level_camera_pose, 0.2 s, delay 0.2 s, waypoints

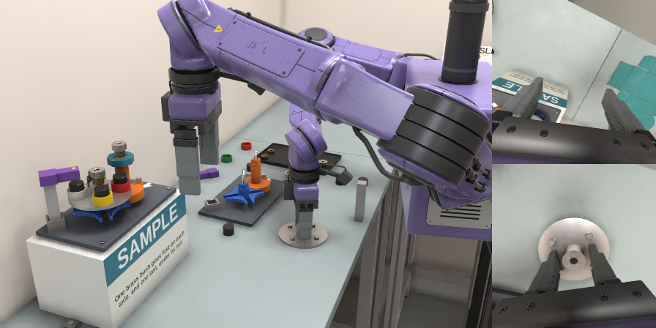R 120 632 1066, 0 100 0, 3 0 -100, 46. L -71 329 722, 0 100 0, -20 0 -98, 94. Base. Camera 653, -1 41 91, 100 1 0
R530658517500600500503500400046 L482582430500600500480500402094 B500500500

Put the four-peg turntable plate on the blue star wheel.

R530658517500600500503500400022 L482582431500600500481500402094 B499500500
